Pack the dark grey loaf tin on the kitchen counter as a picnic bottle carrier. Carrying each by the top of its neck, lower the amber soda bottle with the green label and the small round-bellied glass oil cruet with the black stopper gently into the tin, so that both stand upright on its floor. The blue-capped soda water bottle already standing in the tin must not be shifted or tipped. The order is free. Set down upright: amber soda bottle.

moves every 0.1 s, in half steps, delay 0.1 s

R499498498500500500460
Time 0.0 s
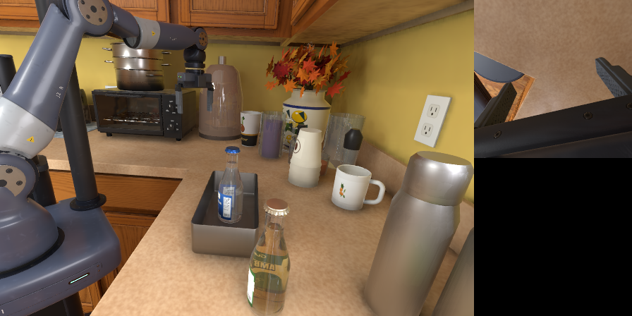C520 R465536461500600499575501566110e418474390

R504498486
R508496466499496498500
R516492438499494496500
R525490414496492495500
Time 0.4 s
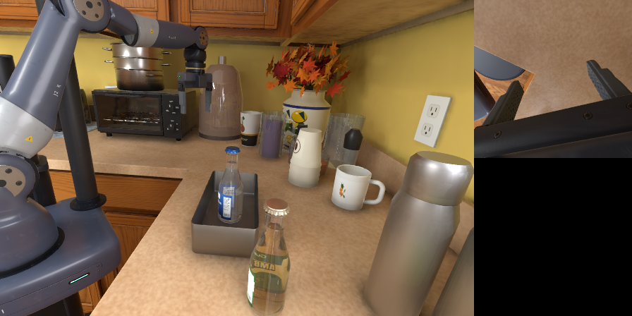C520 R466536456501600499574500568084e418473388

R532490397494490496500
R532488391494488496500
R530488391496488493500
R532488391496490493500
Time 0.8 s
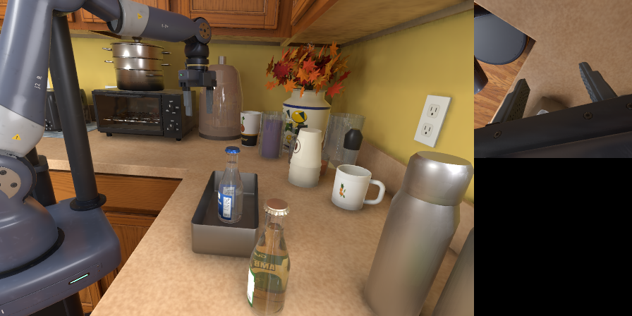C520 R473534435504600496568500573070e415466376

R532488391494490496500
R532488393494488496500
R532488391494488494500
R532488391494490494500
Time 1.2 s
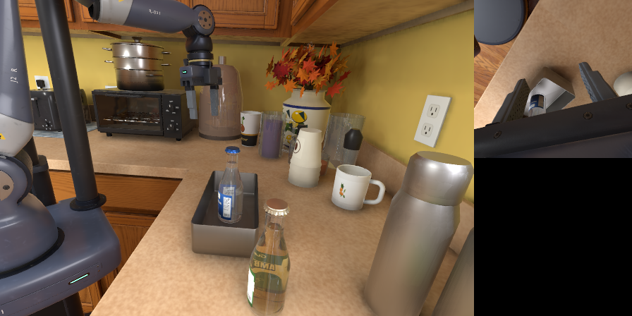C520 R481532411509599494561500579070e410462364

R532488393494490494500
R531488395496488493500
R532488391496488493500
R532488391496490493500
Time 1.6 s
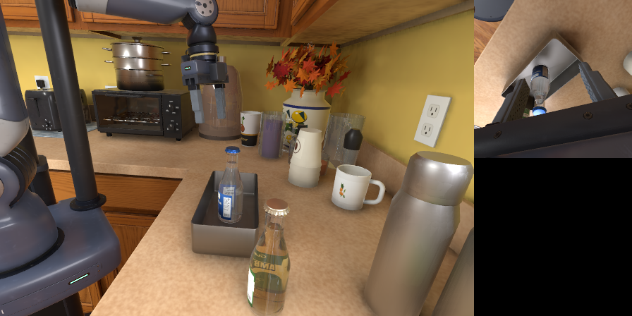C520 R488529388514599492554499584070e405460356

R532490391494490494500
R533492395494488494500
R532494393496488493500
R532496393496490493500
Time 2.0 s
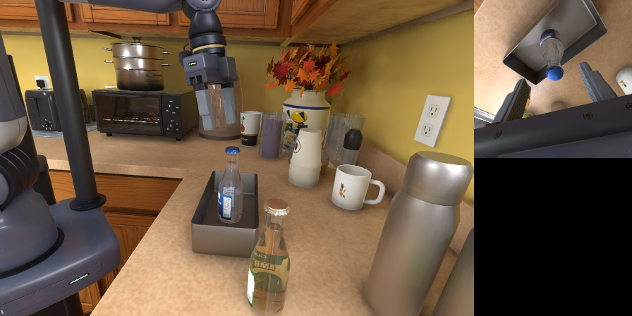C520 R496528365519598490547500588070e402459351

R532498393495490491500
R534502392495488491500
R531506395496488493500
R531508395496488493500
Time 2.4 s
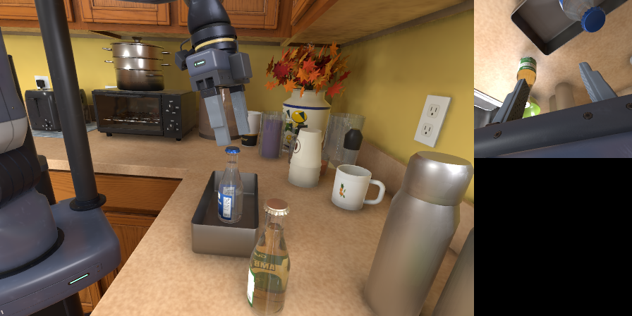C520 R503528341525596490539500592070e403459348

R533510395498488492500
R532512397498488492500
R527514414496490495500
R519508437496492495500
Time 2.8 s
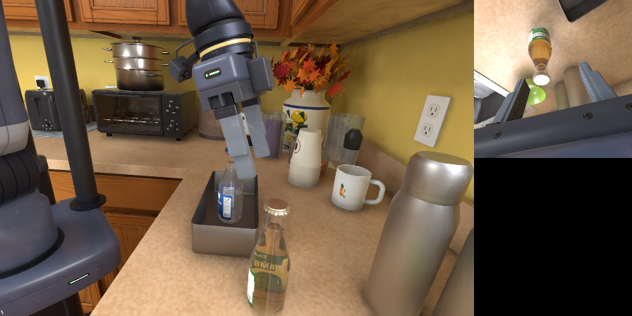C520 R510531319531595491530500595070e409461344

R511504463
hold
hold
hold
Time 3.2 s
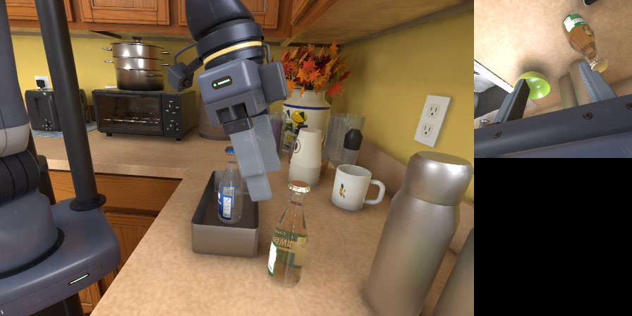C520 R512532312532594491527500596070e413462341

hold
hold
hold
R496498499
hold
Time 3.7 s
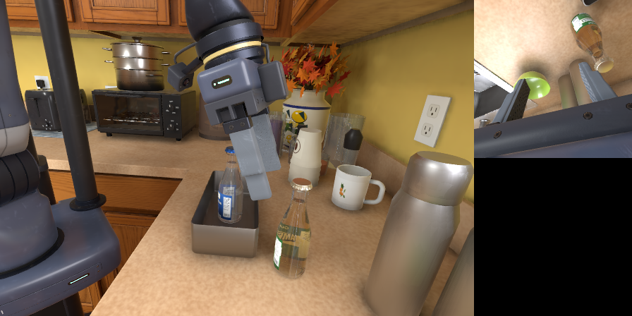C520 R512532313533594490528500596070e412462341

R497498499
hold
hold
R509500516502496499500
R524504536502490499500
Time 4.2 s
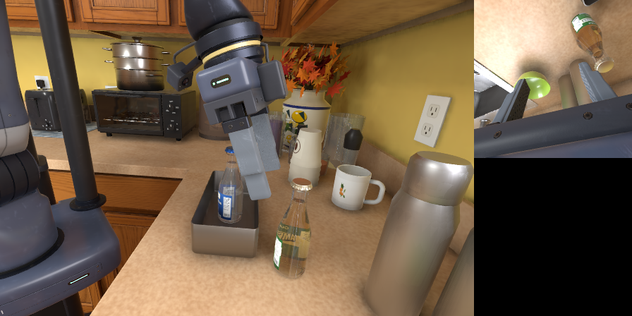C520 R512532313533594491527500596070e412462341

R539506555500486500500
R546510565500484500500
R548524556499486498500
R543542541499488498500
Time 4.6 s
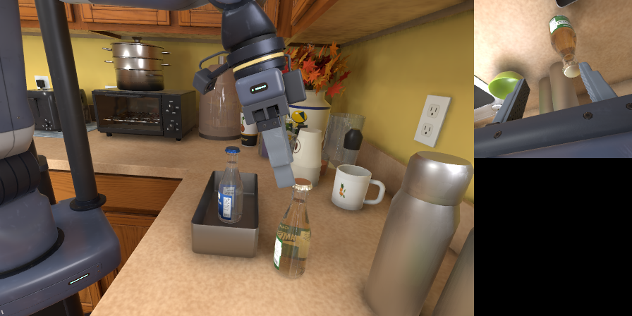C520 R521534325533594494517500599070e418463342

R533554519
R524558503
R516550497
R510534497
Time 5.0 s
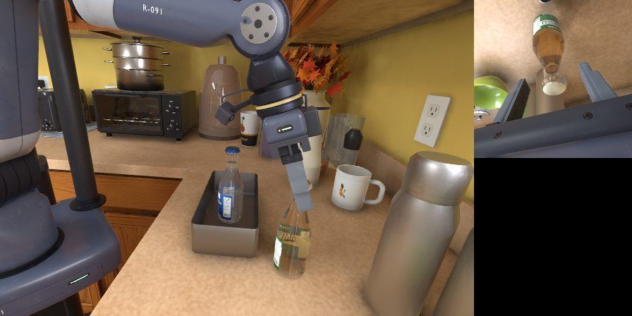C520 R529546329534594495513500599070e427466342

R504514499
hold
R498498501
R497498499500500500460
R497498499500500500460
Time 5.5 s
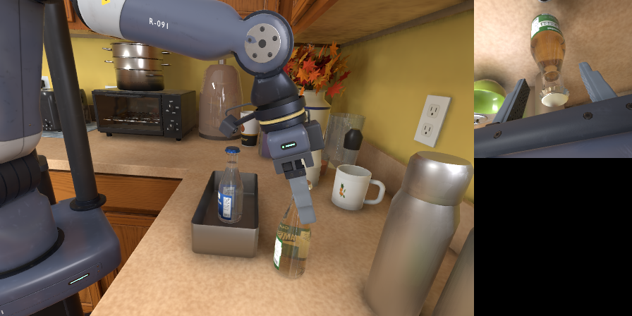C520 R530549329534594495513500599070e429468342

R497498499500500500460
R498498501500500500460
R498498501500500500460
R497498499500500500460
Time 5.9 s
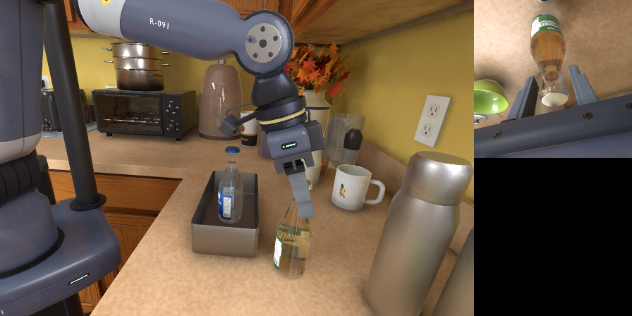C520 R530549329534594495513500599040e429468342

hold
hold
hold
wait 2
R497484499
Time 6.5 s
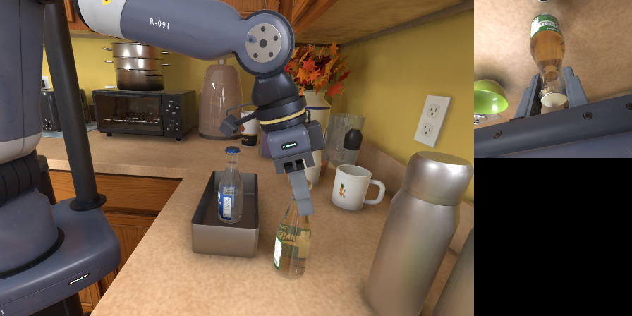C520 R530549329534594495513500599030e429468342

R496466499
R496436501
R489416506
R470416516502496499500
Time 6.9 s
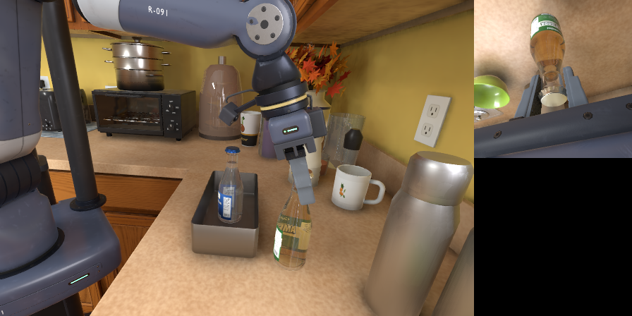C520 R530542329534594495513500599030e428467342

R447430530501494497500
R428458542499492498500
R417482550500490500500
R416494551500490500500
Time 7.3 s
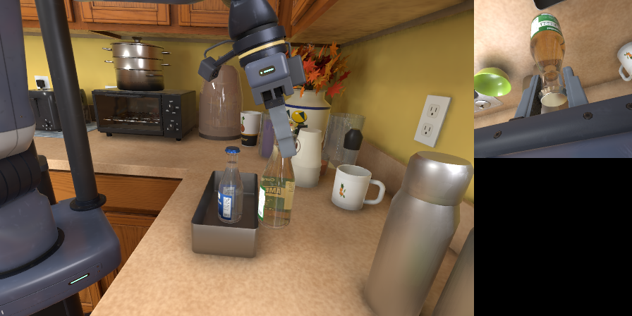C520 R520528335535594497509500600030e415462345

R421498547500490500500
R436498536501492502500
R459498522501496502500
R480498511
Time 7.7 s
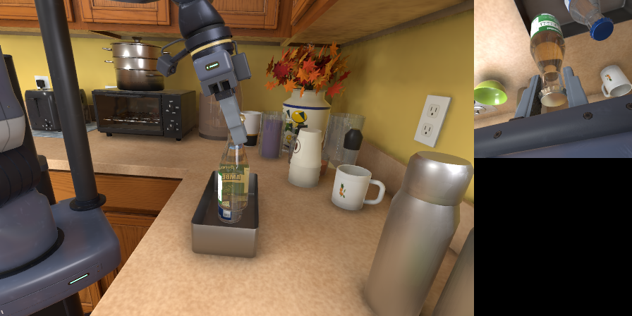C520 R503528344535594499502500600030e399459347

R492498502
hold
hold
R499510498
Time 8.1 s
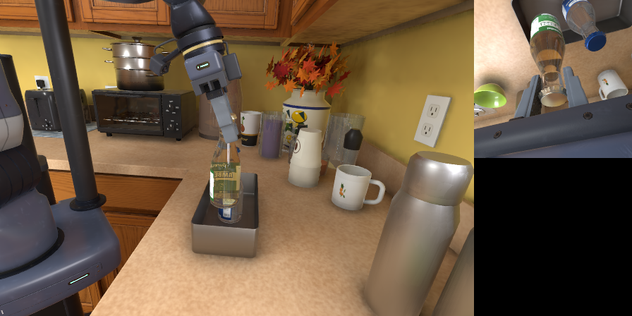C520 R501528346534594499502500600030e397459348

R501524496
R501542496
R499552498
R497556499
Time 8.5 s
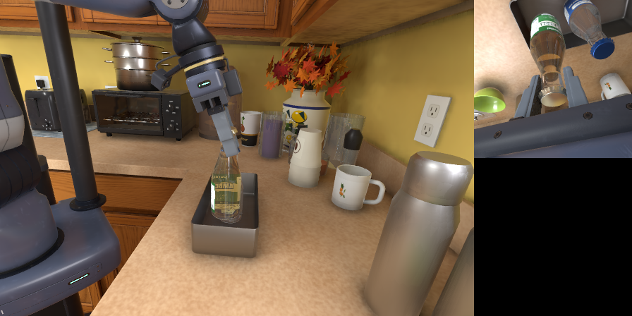C520 R501535346534594499502500600030e398459347

R497552499
R497538499
R497526499
R497514499
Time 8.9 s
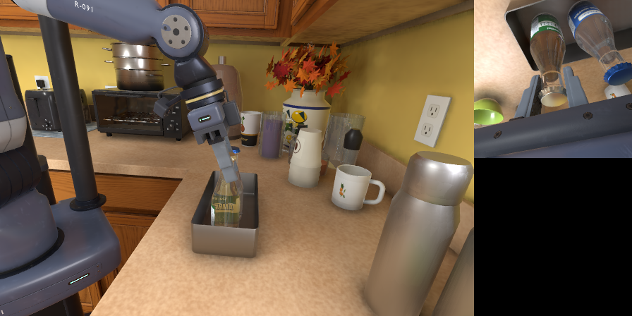C520 R501546346534594499502500600030e402459347

R497510499
hold
hold
R497500499500500500522
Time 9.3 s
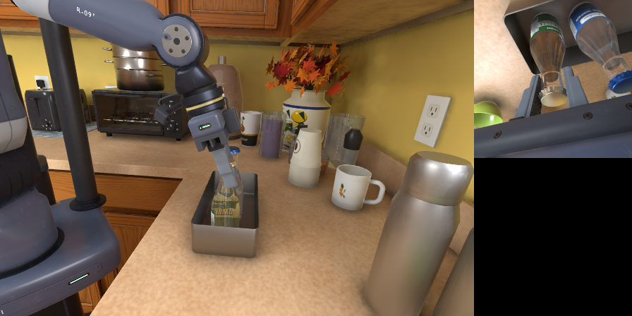C520 R501548346534594499502500600030e403459347

hold
hold
hold
hold
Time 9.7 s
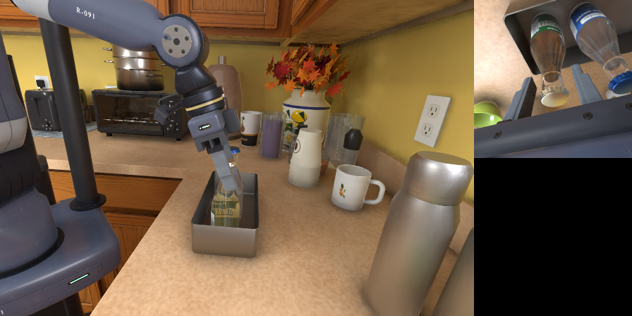C520 R501548346534594499502500600052e403459347

hold
R498496501
R496480499
R492458501
R490432508501498497500
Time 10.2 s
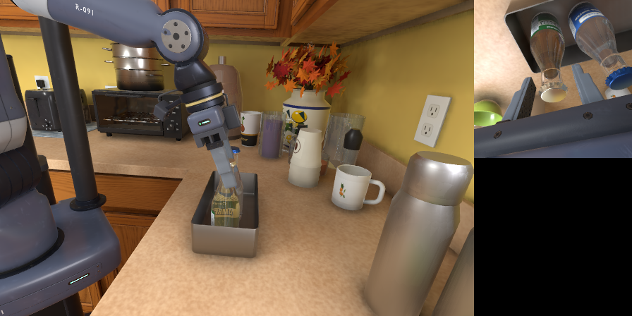C520 R501545346534594499502500600052e402459347

R495416523501494496487
R514434554499488490500
R534466586499482485500
R544484602503478482500
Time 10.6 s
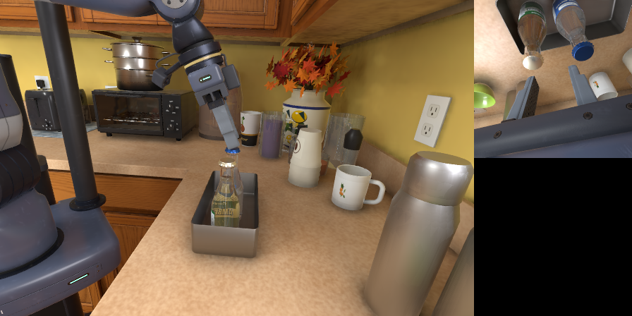C520 R503531354539592502495500600039e396459348

R544486603505476482500
R544488603505478482500
R544488602504478480500
R545488605504476480500
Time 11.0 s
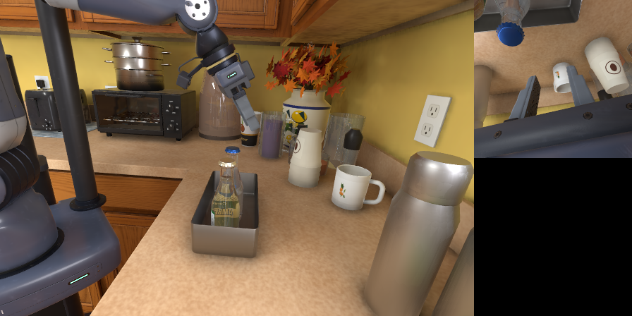C520 R512528377550586511479500598039e401459350

R545486605506478481500
R544488603507478483500
R544490602507478483500
R547496605508478480500
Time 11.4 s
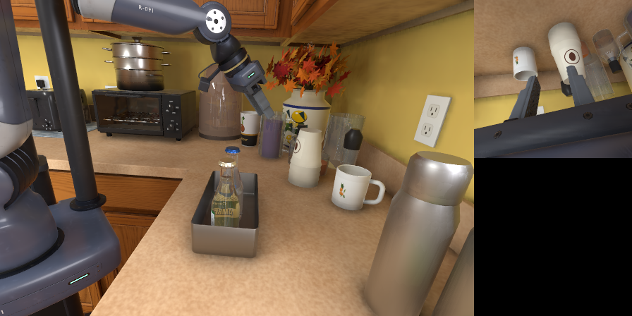C520 R522526400558578523463500593039e409461355

R549502604510480480500
R551510599511480482500
R552518595511482482500
R556526593511484482500
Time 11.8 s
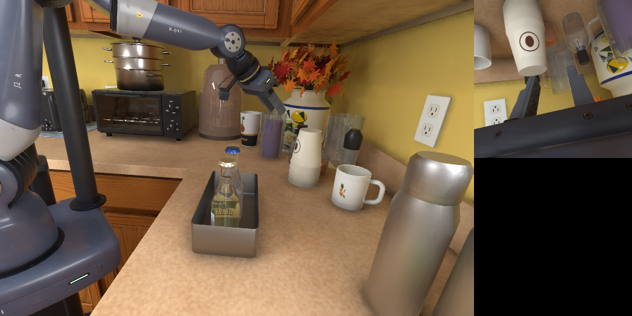C520 R533527422563568537450500586039e420465362

R557532591512486484500
R558540582512488484500
R556544574512490484500
R543536555510492486500
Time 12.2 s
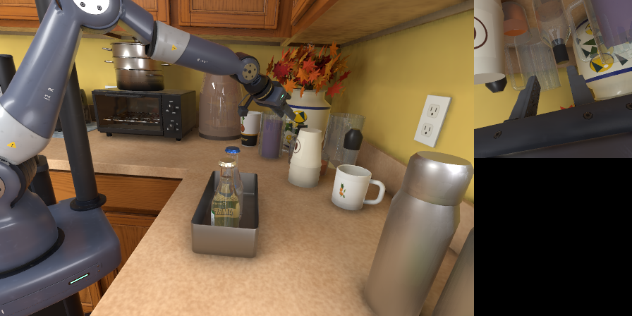C520 R545535442566557548441500581039e434474372

R528524535508496491500
R514512517
R503504503501500497500
R499498498
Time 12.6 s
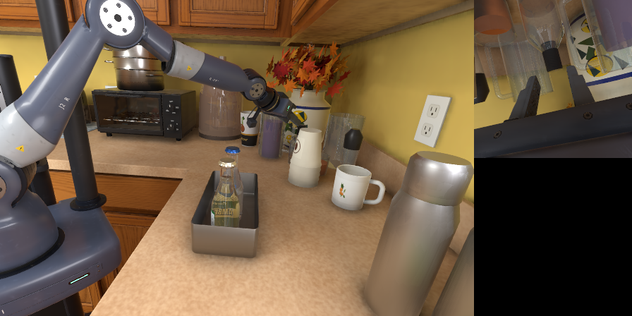C520 R551539449568552552439500579039e441480377

hold
hold
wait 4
R508506504
R516516510
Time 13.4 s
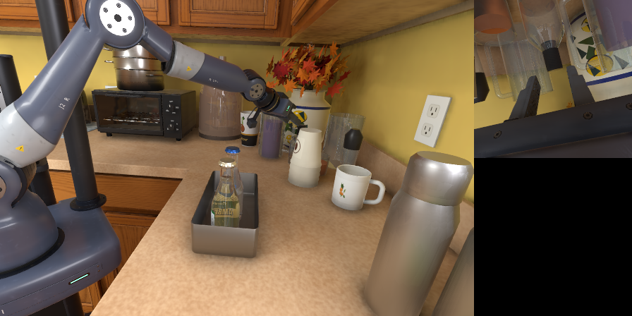C520 R551540449568551552439500579039e441480377

R522524516
R525522517
R525522519
R525518517
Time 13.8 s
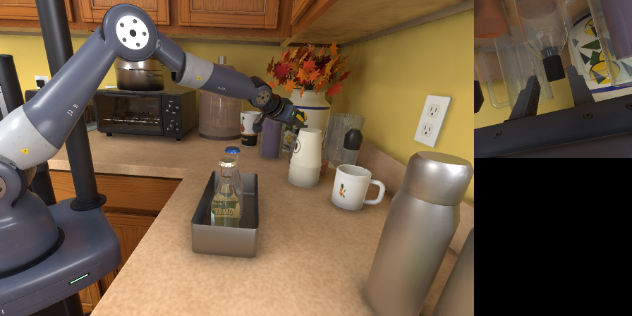C520 R556545453568551552439500579039e446486380

R523516518
R522516516
R519514515
R516512510
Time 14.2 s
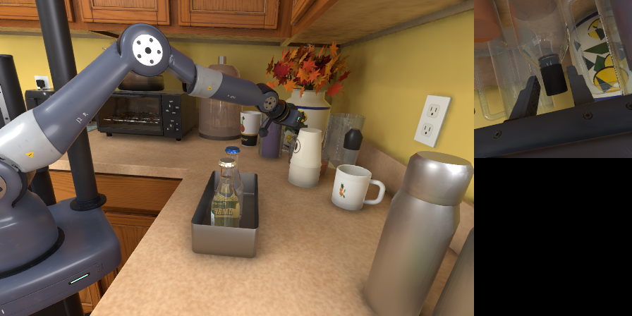C520 R562549457568551552439500579039e451492384

R508506506
hold
R497496499
R497498499500500500461
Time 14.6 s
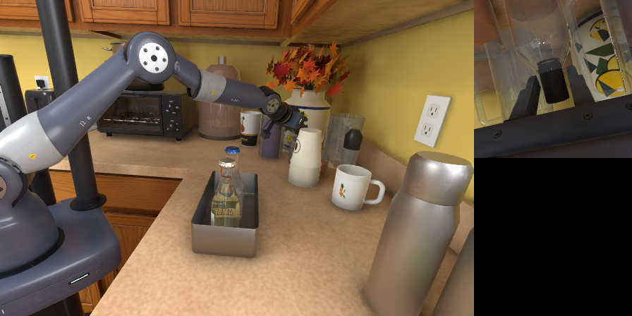C520 R563550458568551552439500579039e453496385

hold
hold
hold
hold
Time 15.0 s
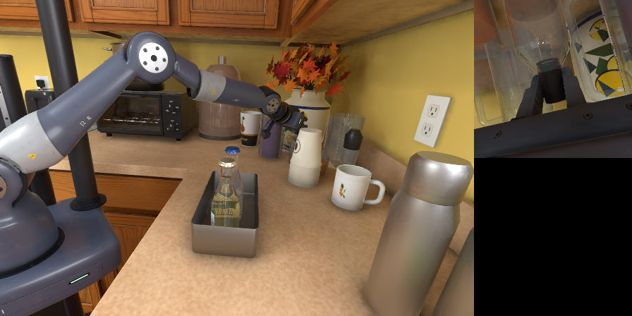C520 R563550458568551552439500579027e453496385

hold
R498482494
R493466485
R469452468
R438452453500502500500
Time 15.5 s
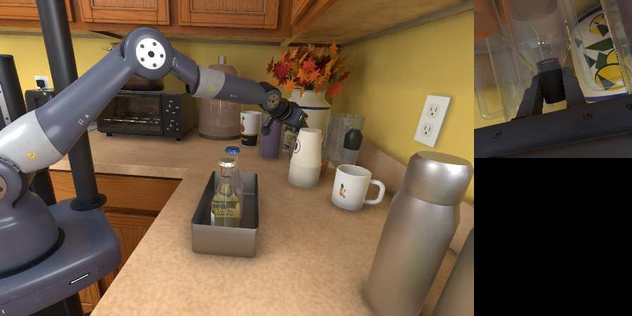C520 R562546456568552552439500579027e452494384

R421456444500504500500
R415460439500504500500
R416464437500504500500
R418464434500506500500
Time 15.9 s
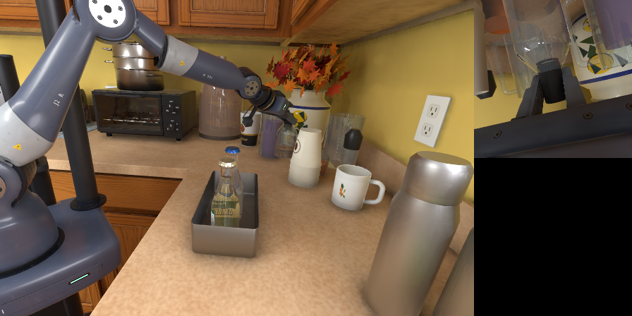C520 R546537444570551550441500581027e438478375

R420468429500508500500
R423472424500508500500
R427478418500510500500
R432482413500512500500
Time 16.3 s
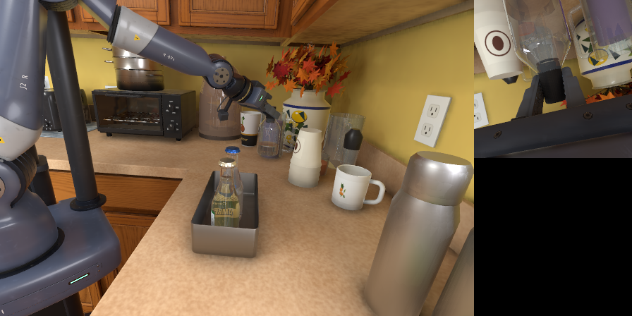C520 R529531428572551546446500584027e421466365

R439486408500514500500
R443490403500516500500
R448494399500518500500
R452498398500518500500
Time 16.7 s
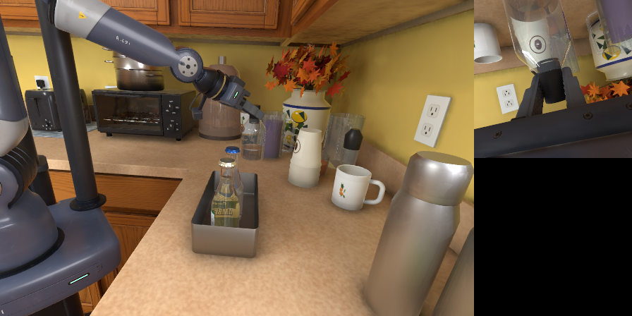C520 R516528409577551538455500589027e404460354

R456500397501518502500
R461502399500518500500
R470502421500514500500
R480500444500510500500
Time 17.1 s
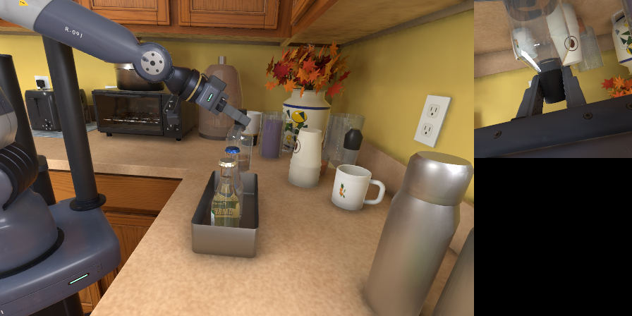C520 R507529388581551528467500594027e390459347

R490498470500506500500
hold
hold
hold
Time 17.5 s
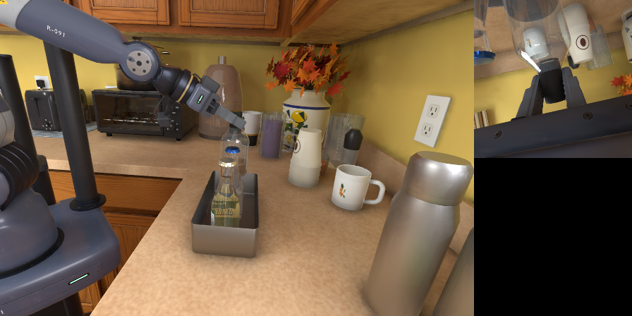C520 R505529383582552526470500595027e385459346

R499510498
R499524498502502499500
R499542498
R498554501
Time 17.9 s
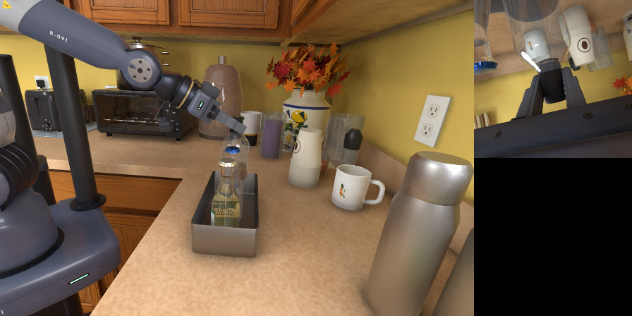C520 R505533382582551525471499596027e387459347

R498556501
R497552499500500500500
R497540497
R499526496
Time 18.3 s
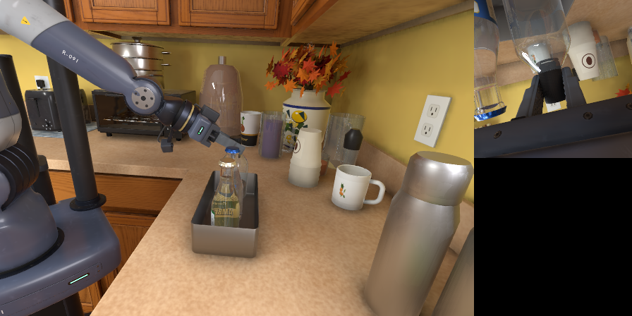C520 R505545383582551525471500596027e395459349

R499516498
R497510499
R497504499
hold
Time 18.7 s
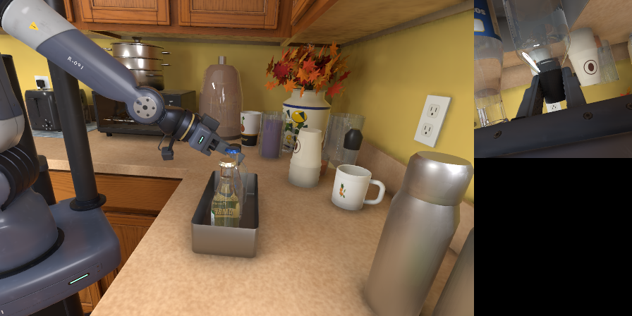C520 R505549383582551525471500596027e399459350

hold
R497500499500500500521
hold
R499500498
R499500498
